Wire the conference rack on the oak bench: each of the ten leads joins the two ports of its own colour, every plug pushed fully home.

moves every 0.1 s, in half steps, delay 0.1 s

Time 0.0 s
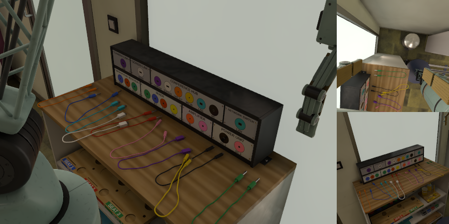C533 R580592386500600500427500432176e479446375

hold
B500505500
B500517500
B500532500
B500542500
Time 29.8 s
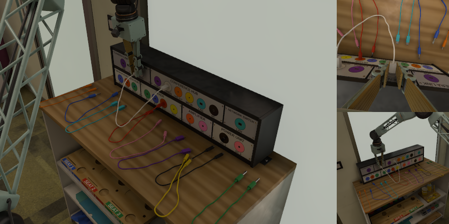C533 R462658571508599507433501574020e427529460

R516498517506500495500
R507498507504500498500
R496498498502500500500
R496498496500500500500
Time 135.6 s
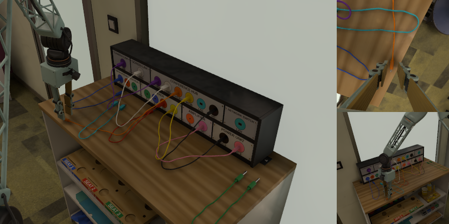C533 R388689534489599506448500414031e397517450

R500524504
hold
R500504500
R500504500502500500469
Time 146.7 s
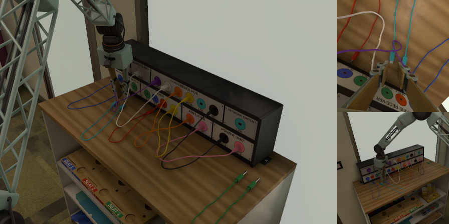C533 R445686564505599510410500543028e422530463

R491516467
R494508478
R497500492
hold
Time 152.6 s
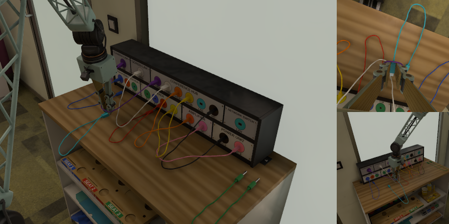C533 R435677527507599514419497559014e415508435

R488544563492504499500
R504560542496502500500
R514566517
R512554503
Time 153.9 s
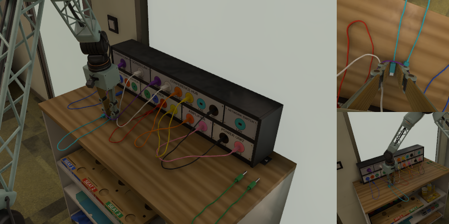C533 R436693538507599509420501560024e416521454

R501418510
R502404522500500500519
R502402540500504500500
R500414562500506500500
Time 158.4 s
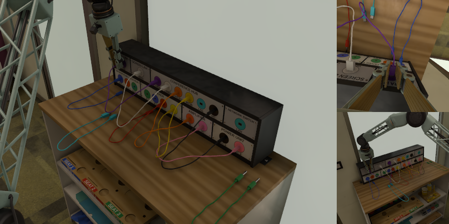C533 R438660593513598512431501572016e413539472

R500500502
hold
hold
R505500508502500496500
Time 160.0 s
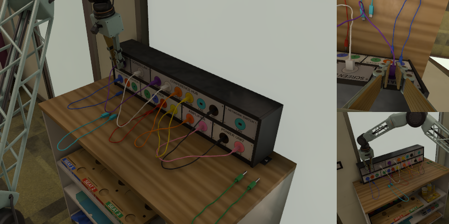C533 R439660594513598513431499573016e414539472

hold
hold
hold
R500498500
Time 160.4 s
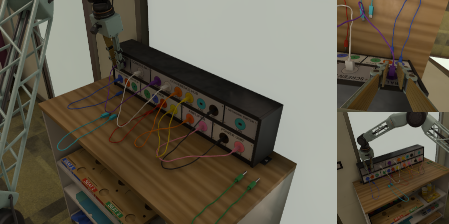C533 R438660594513598513431499573027e414539472

R498486498
R493470493498500500510
R502454480
R519450468498500502500
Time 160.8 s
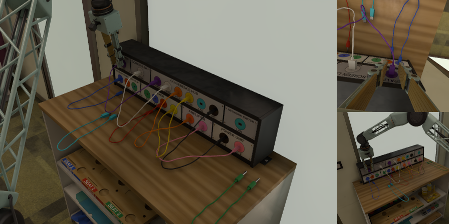C533 R437655593513598512431500573037e413537471

R542460452
R559480438498500502500
R570494431
R570496431496500502500
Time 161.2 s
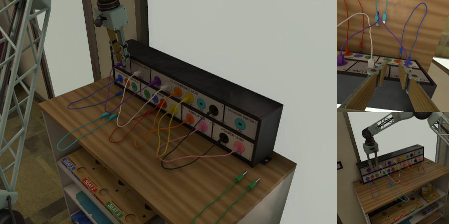C533 R447648581511599512431499573037e417529462

R568496431
R570496429496502502500
R570494429
R570496431496500500500
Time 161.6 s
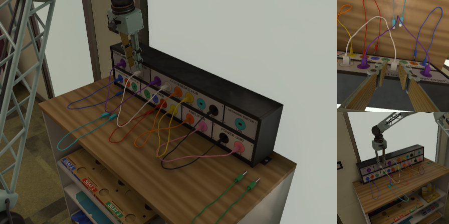C533 R463647566509599512431498573037e425521451

R566498434494500501500
R561498438
R548504453
R529510471
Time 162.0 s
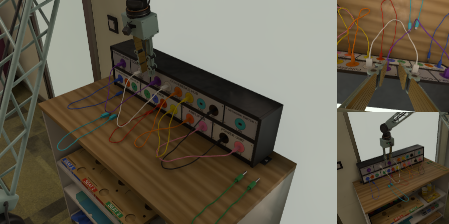C533 R477647552508599511431498573037e431516442

R515510489
hold
R500500500
R498500500498500500500
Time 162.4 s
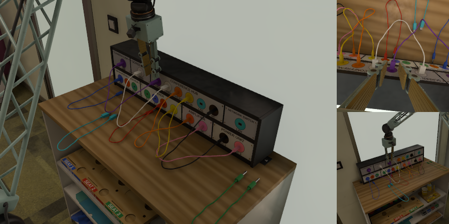C533 R480648549509599510431499573037e433515441

hold
hold
R500512500504506496500
R500526502507510491500
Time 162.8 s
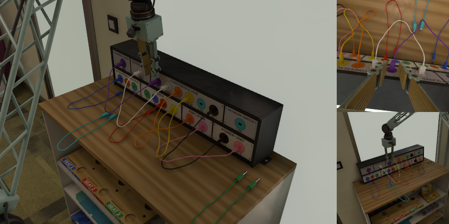C533 R480649549509599509432499573037e433515441

R500538504509510491500
R500542504507510491500
R502538502505506493500
R500526502
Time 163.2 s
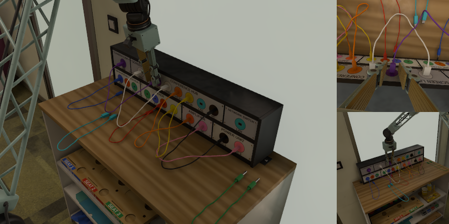C533 R480657550516598513438499578037e431515442

R502512502
hold
hold
R500500498500500500463
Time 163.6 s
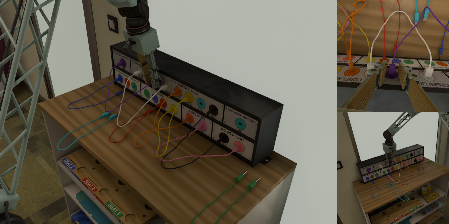C533 R480660550517598514438499578037e431516443

hold
R500500500
hold
hold
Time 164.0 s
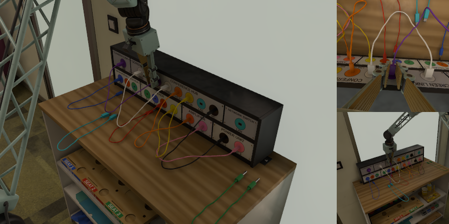C533 R480660550517598514438499578017e431516443

hold
hold
hold
R502498500495490507500
R504498498489484511500
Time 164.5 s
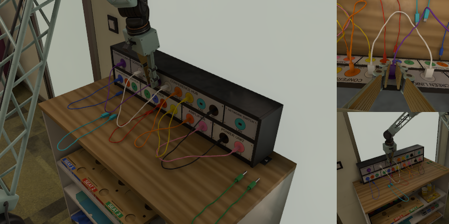C533 R480660550516598514437499578016e432516443

R504500500493488507500
hold
hold
hold
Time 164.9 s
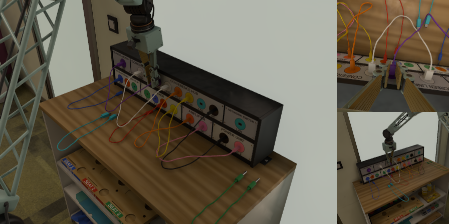C533 R480659549512599511432501573016e434518445

R507502507500498504500
R513502513504500498500
R518502518505500493500
R522502524
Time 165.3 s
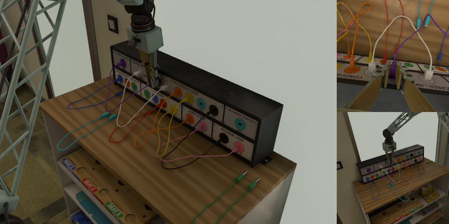C533 R481659550511599511432500573016e435518445

R522502524506498497500
R520502522
R509502511504500498500
R498502500500500502500
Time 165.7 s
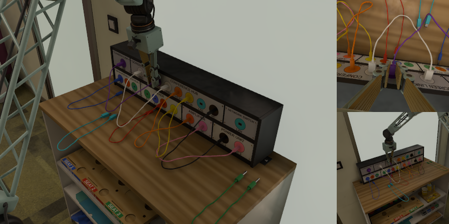C533 R481659550511599511431500573016e434518445

R496502498498500502500
hold
hold
R500502498498500502510
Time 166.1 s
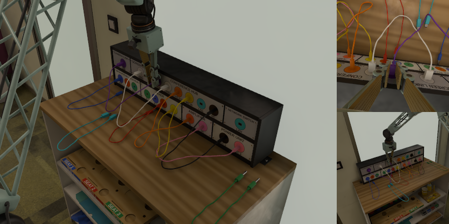C533 R481659550511599511431500573016e435518444

R500502498
hold
R500502500500500500500
R500496498
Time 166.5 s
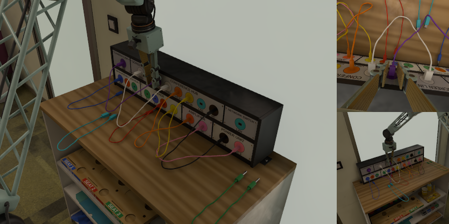C533 R480659550510599510431499573027e435518445

R495480494
R489462491500498500495
R470452485500496500500
R448456479500494500500
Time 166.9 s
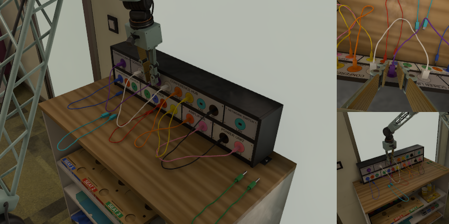C533 R478654548510599511431499572023e433516442

R425478473500492498500
R411506468500492498500
R407530466500494500500
R411542466500494502500
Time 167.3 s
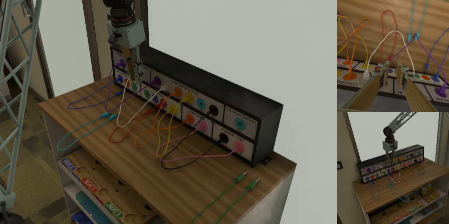C533 R461651542511599512427500568022e424509434

R419556469498494502500
R423566473498492502500
R427570475500492502500
R429570474500494502500
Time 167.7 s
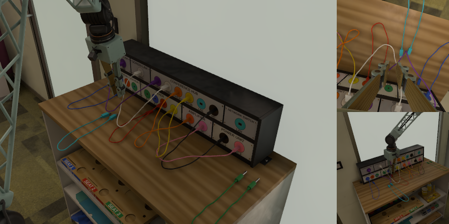C533 R443664535511598514423500564022e416507433

R434570476500494502500
R440568479500494502500
R461554490500494502500
R482536498
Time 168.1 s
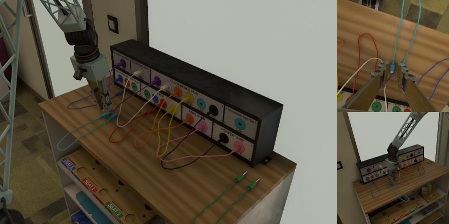C533 R430680531511598515421500561022e410509438

R494518501498498502500
hold
R500500500
hold
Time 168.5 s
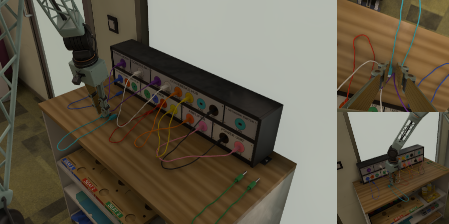C533 R428683531511598514420500560022e409511441

R502504502
R509514509
R518528518
R524540526500502500500
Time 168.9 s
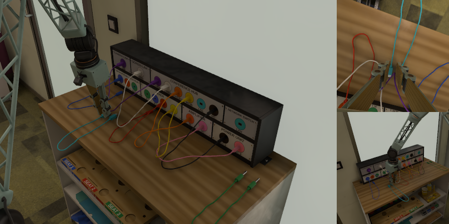C533 R430685532510598514420500560022e410512443

R529544527
R524536524
R515524515502500500500
R505510508
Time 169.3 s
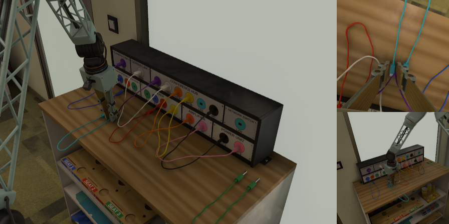C533 R435694537510599513420500560022e414519451

hold
R500504502502500500478
hold
hold
